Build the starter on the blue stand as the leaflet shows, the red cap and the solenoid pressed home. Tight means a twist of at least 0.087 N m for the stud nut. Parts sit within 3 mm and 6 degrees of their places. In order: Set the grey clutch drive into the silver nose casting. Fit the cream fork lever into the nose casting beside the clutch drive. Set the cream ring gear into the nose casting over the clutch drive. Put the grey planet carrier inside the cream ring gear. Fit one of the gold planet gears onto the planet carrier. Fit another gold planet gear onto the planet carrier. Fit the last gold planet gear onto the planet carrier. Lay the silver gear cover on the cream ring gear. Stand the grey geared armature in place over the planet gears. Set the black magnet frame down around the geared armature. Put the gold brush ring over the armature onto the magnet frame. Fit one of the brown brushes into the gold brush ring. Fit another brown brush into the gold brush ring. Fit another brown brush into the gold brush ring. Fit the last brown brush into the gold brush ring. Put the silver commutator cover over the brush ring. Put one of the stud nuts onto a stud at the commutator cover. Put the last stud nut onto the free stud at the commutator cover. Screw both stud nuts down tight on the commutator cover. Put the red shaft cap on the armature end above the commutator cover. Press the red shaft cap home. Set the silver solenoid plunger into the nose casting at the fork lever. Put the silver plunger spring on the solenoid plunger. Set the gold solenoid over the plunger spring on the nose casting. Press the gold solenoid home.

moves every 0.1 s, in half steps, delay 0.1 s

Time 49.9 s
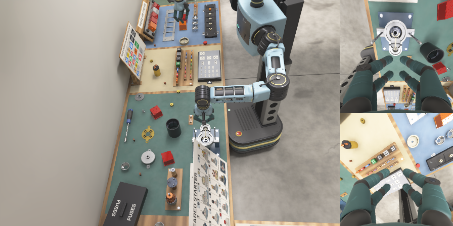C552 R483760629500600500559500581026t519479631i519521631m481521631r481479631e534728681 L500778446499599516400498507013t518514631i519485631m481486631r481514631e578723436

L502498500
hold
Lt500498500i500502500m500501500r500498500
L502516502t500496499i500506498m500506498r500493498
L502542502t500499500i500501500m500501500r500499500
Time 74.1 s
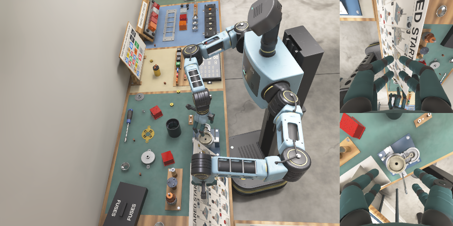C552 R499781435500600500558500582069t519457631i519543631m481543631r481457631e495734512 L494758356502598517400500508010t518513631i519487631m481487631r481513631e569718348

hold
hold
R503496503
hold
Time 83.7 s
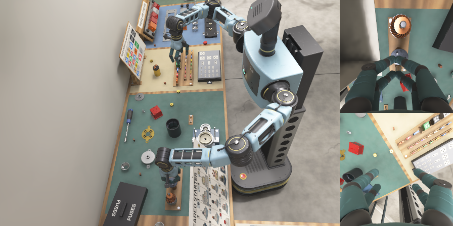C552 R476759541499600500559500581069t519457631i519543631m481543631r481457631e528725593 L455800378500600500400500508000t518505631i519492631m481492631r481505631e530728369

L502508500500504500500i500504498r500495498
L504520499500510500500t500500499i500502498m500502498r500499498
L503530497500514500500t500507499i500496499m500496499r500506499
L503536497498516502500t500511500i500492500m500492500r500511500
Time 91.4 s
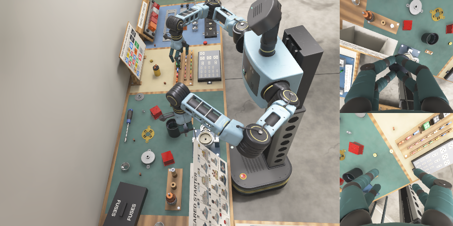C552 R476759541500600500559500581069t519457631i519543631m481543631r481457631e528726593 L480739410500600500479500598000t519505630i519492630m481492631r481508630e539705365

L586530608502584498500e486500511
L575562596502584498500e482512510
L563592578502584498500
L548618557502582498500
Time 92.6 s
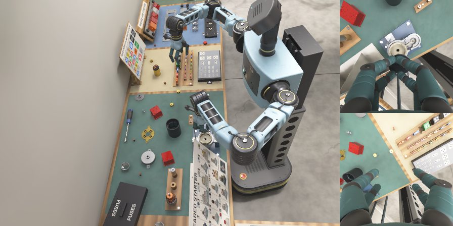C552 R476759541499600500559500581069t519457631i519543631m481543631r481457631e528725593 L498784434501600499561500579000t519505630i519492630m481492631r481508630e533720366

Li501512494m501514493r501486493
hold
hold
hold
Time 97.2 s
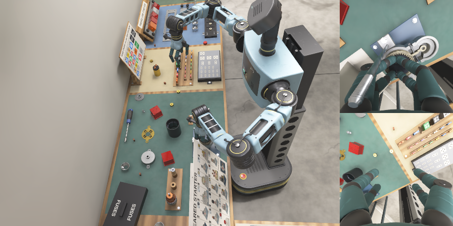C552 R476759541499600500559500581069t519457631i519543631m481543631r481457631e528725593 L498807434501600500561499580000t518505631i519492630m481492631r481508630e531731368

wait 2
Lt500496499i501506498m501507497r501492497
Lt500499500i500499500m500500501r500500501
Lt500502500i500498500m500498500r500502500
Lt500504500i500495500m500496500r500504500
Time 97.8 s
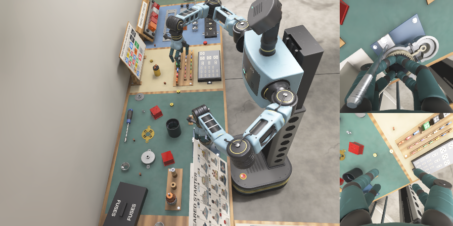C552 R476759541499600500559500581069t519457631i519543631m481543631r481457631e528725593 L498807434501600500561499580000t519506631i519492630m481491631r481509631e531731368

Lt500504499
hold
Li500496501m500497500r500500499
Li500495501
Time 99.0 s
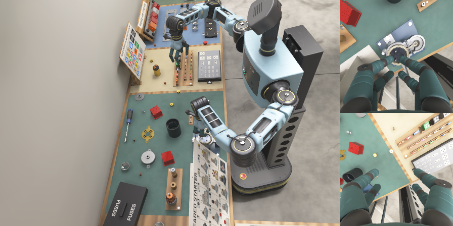C552 R476759541499600500559500581069t519457631i519543631m481543631r481457631e528725593 L498789434501600501560499580009t519512631i519487631m481487631r481512631e533724366

L502384500r500501500
L502406500
L504436499
L504464499
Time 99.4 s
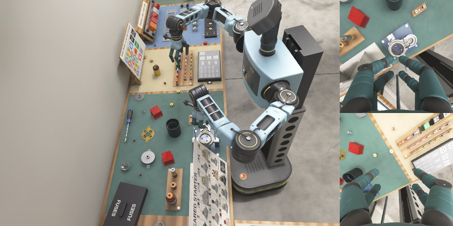C552 R476759541499600500559500581069t519457631i519543631m481543631r481457631e528726593 L498771434501600501560499580009t519512631i519487631m481487631r481513631e534716366

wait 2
L502498498
hold
R502502498t500507500i500494500m500494500r500506500 L503496495500498500500
R495516489t500513500i500488500m500488500r500512500 L503482479500486500500
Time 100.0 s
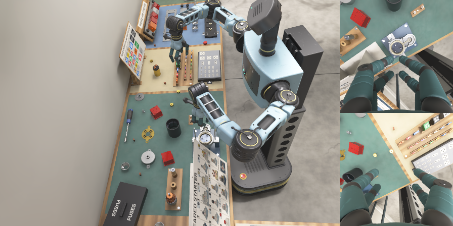C552 R476759541499600500559500581069t519457631i519543631m481543631r481457631e528726593 L498768434501600501560499580009t519512631i519487631m481487631r481513631e534714366

R486536476500500498500t500512500i500488500m500488500r500512500 L507466457500470500500
R475562461498498498500t500512500i500488500m500488500r500512500 L510448426500448500500
R468580448497498497500t500505500i500495500m500495500r500505500 L512440399498434500500
R462596439497498497500t500505500i500495500m500495500r500505500 L514450374498422500500
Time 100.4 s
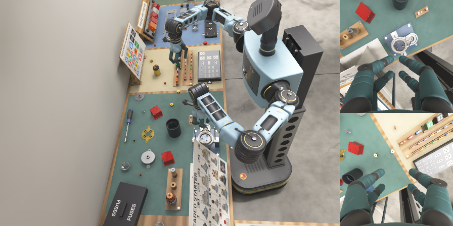C552 R474764538500600500559500581045t519470631i519531631m481531631r481468631e526727591 L498764429501600501550499587009t519512631i519487631m481487631r481513631e538713363

R459604436497498497500t500504499i500494499m500494499r500507499 L517466359498416500500
R456610434497498497500t500517495i500474492m500474492r500526492e444536453 L517484350498414500500
R456610432497496497500t500506499i500490498m500489498r500511498e445538449 L518496346498414500500
R456610432t500496501i500503501m500503501r500497501e446536444 L518504344498414498500
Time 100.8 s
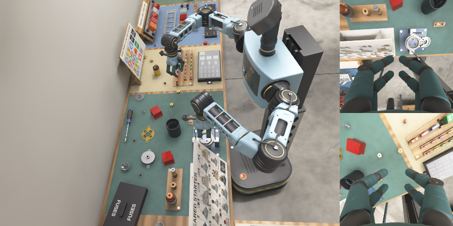C552 R467780529503600498558500581027t519478630i519522630m481522630r481478630e517732585 L500757408500600501508499600009t519512631i519487631m481487631r481513631e553714354

R454612434498496498500t500491503 L518508346498414498500
R457614438496498499500 L518510352498416498500
R460616443496498499500 L517512365498424498500
R469612456496498499500 L514510388498442498500
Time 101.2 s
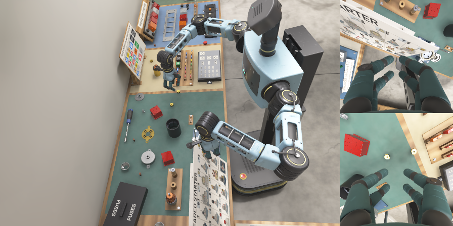C552 R460797518506600497557499582031t519476631i519523630m481523631r481477631e509738576 L502758384500600501463499593009t519512631i519487631m481487631r481513631e569719348

R479606470 L512508415498462498500
R488590482498498500500 L506504447498480500500
R496570493 L504502474498490500500
R500542498
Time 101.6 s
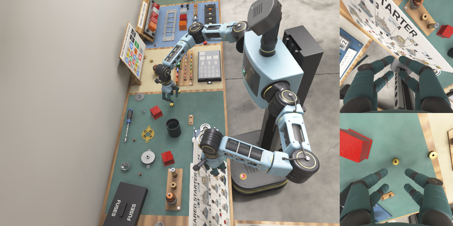C552 R456814512508600496556499583033t519475631i519525631m481525631r481475631e505746568 L504759368500600501440499580009t519512631i519487631m481487631r481513631e576722347

hold
hold
hold
hold
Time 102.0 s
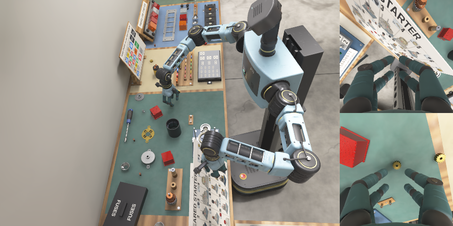C552 R455820512507600495556500583033t519475631i519525631m481525631r481475631e505748567 L504760367500600501438500579009t519512631i519487631m481487631r481513631e576722347

R502500502
hold
L503498503
R501500504 L503498505
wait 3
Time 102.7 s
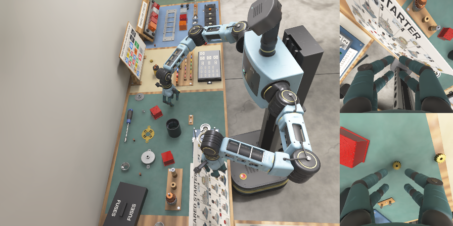C552 R455820512507600495556500583033t519475631i519525631m481525631r481475631e505748567 L504760367500600501438500579009t519512631i519487631m481487631r481513631e576722347

hold
R506512499
R510528498
R510542498500502498500
R508548498
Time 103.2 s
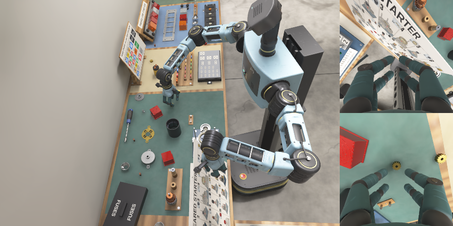C552 R456822512507600496556500583033t519475631i519525631m481525631r481475631e505748567 L504760368500600501438500579009t519512631i519487631m481487631r481513631e576722347

R504544499
R502536502
R502522502
hold
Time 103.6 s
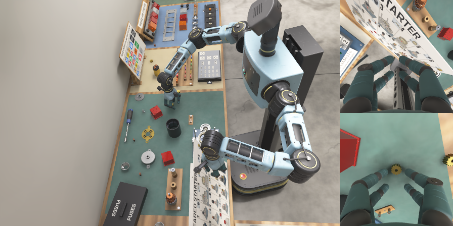C552 R456829511508600495556499583033t519475631i519525631m481525631r481475631e505751565 L504760368500600501438500579009t519512631i519487631m481487631r481513631e576722347

hold
hold
hold
Rt500512500i500489500m500489500r500512500
Rm500488500
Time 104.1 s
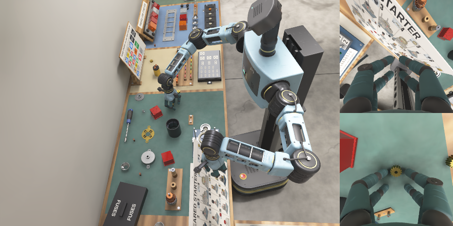C552 R457830511508600495556500583033t519475631i519525631m481525631r481475631e505752564 L504760368500600501438500579009t519512631i519487631m481487631r481513631e576722347

Rt500503500i500497500m500497500r500503500
Rt500504498i500493498m500492498r500507498
Rt500509496i500484494m500486494r500514494
Rt500515494i500477490m500478490r500522490
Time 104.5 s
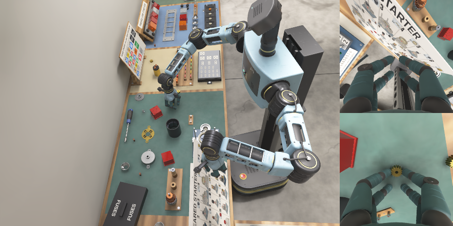C552 R457830511508600495556500583019t519483631i519518631m481517631r481484631e505752564 L504760368500600501438500579009t519512631i519487631m481487631r481513631e576722347

hold
R500496502t500515494i500478490m500488494r500512494
R500488502
R500476502m500489495
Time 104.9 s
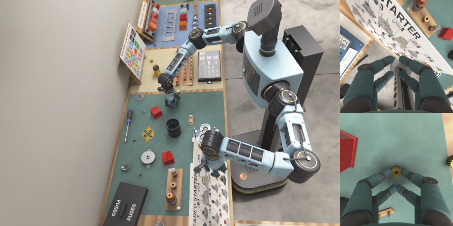C552 R456830511508600495556500583015t519485630i519516630m481506627r481494627e505751565 L504760368500600501438500579009t519512631i519487631m481487631r481513631e576722347

R502464500
R502458500
R502462502
R502474502
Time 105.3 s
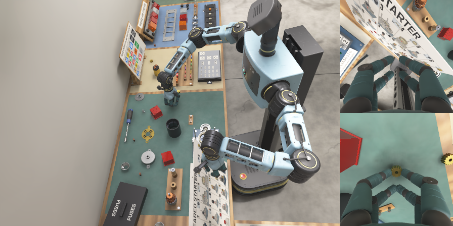C552 R456826511508600495556500583015t519485630i519516630m481506627r481494627e505750566 L504760368500600501438500579009t519512631i519487631m481487631r481513631e576722347

hold
hold
hold
hold
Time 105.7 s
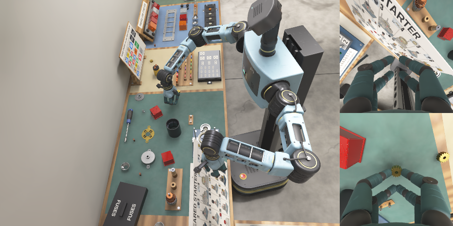C552 R456823511508600495556500583015t519485630i519516630m481506627r481494627e505749566 L504760368500600501438500579009t519512631i519487631m481487631r481513631e576722347

hold
R502474500
R503448497
R509416488
R519398473
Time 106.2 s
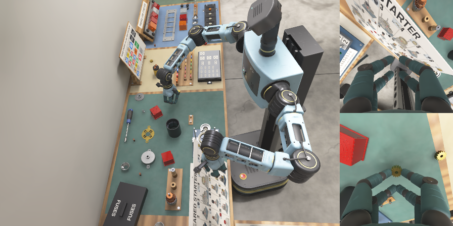C552 R457818511508600495556500583015t519485630i519516630m481506627r481494627e505748567 L504760368500600501438500579009t519512631i519487631m481487631r481513631e576722347

R533398447
R545406420
R556418401
R560426392
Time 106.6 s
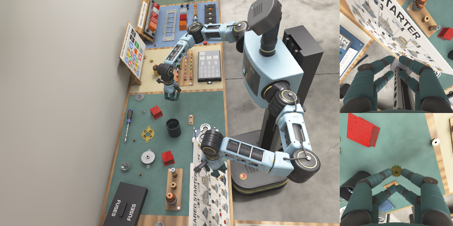C552 R461803502507600495556500583015t519485630i519516630m481506627r481494627e504743567 L504760368500600501438500579009t519512631i519487631m481487631r481513631e576722347

R563430387
R565430387
R565432387
R565432389
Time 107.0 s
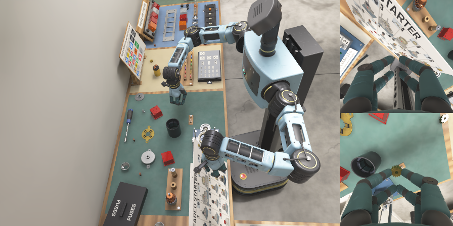C552 R471792484507600495556500583015t519485630i519516630m481506627r481494627e499741558 L504760368500600501438500579009t519512631i519487631m481487631r481513631e576722347

R565432389
R565432389e474470403
R565436387
R566442385500502498500
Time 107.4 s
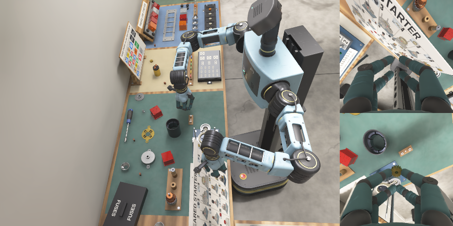C552 R481781466508600496556499583015t519485630i519516630m481506627r481494627e494738545 L504760367500600501438500579009t519512631i519487631m481487631r481513631e576722347

R567458380
R569474378
R569500380
R565526387
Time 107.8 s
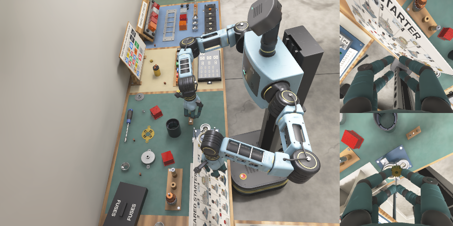C552 R491775447508600496557498582015t519485630i519516630m481506627r481494627e492734527 L504760367500600501438500579009t519512631i519487631m481487631r481513631e576722347

R549566417
R531600448
R516620478
R507622494
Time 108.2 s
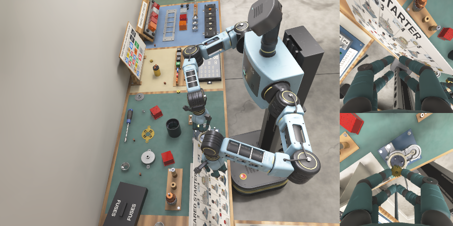C552 R498785433508600497557498582015t519485630i519516630m481506627r481494627e495736512 L504760367500600501438500579009t519512631i519487631m481487631r481513631e576722347

R502604502
R501580504
R501548504
hold
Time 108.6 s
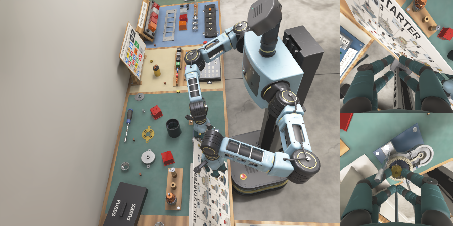C552 R499801433509600496557498582015t519485630i519516630m481506627r481494627e497743512 L504760367500600501438500579009t519512631i519487631m481487631r481513631e576722347

hold
hold
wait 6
R500500502
R500504502
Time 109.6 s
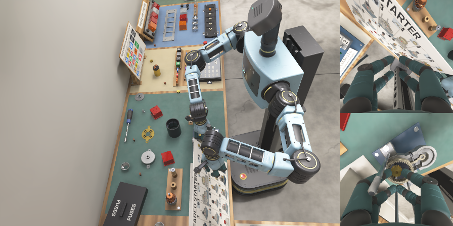C552 R498803433508600496557499582015t519485630i519516630m481506627r481494627e497745512 L504760367500600501438500579009t519512631i519487631m481487631r481513631e576722347

R502508502
R502512502
R502512502502502500500
R502512502
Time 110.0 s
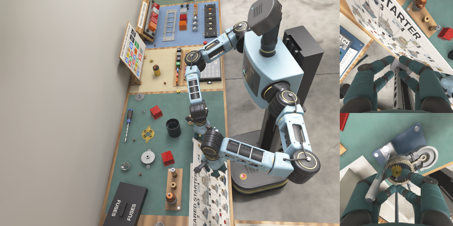C552 R498804433508600496557499582015t519485630i519516630m481506627r481494627e497745512 L504760367500600501438500579009t519512631i519487631m481487631r481513631e576722347

R502510502
hold
hold
hold
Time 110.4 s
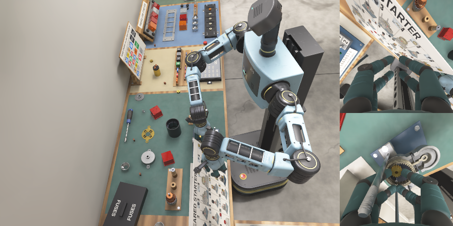C552 R499806433509600497558498582015t519485630i519516630m481506627r481494627e498746511 L504760367500600501438500579009t519512631i519487631m481487631r481513631e576722347

hold
Rt500507498i500488496m500494498r500506498
Rt500499500i500499500m500499500r500499500
Rt500498500i500502500m500502500r500498500
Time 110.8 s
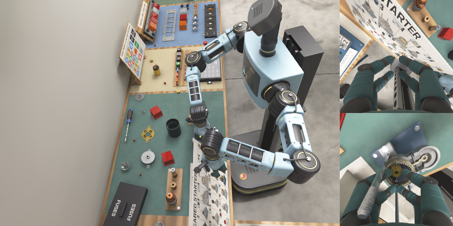C552 R499806433509600497558498582016t519485631i519516631m481506628r481494628e498746511 L504760367500600501438500579009t519512631i519487631m481487631r481513631e576722347

Rt500496500i500504500m500504500r500496500
Rm500504500
Rt500497500
Ri500500499 L500498502
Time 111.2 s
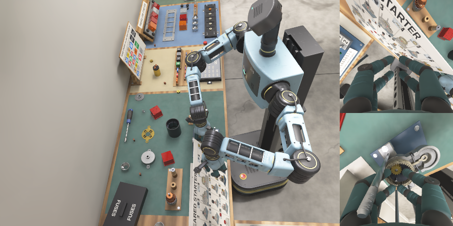C552 R499806433509600497558498582022t519482630i519520631m481509628r481490628e498746511 L504760367500600501438500579009t519512631i519487631m481487631r481513631e576722347

Rt500497500i500499500
R500490502
R500472502
R500444502t500500501m500504501r500496501
R502414502i500501500m500507502r500493502
R503394503m500508502r500492502
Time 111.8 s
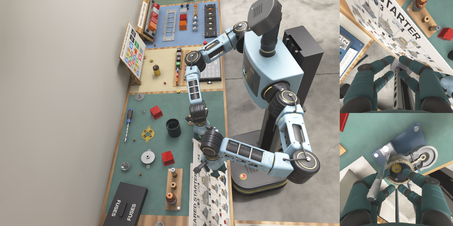C552 R498803433508600497558498582024t519479630i519519631m481511628r481489628e497745511 L504760367500600501438500579009t519512631i519487631m481487631r481513631e576722347

R503380503t500499500m500507502r500493502
R503388503t500499500i500501500r500495502
R503406503m500503501
R502434502m500502501r500498501
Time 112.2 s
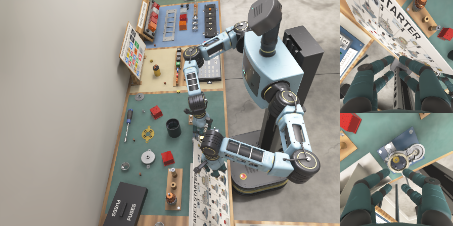C552 R498783433508600496558498582025t519479631i519520631m481519630r481481631e495735511 L504760367500600501438500579009t519512631i519487631m481487631r481513631e576722347

R502462502
Rr500499500
hold
hold
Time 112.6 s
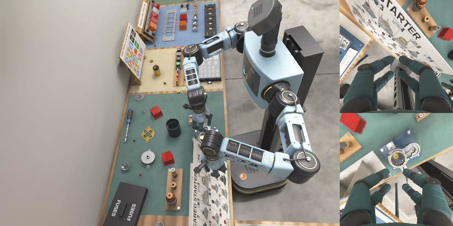C552 R498777433508600496558498582026t519479631i519521631m481521631r481480631e495733511 L504760367500600501438500579009t519512631i519487631m481487631r481513631e576722347

hold
R496492526500488502500t500496500i500504500m500504500r500496500
R489486550500476502500
R476486583500460500500m500504500
R469492606500448500500i500502500e483512590
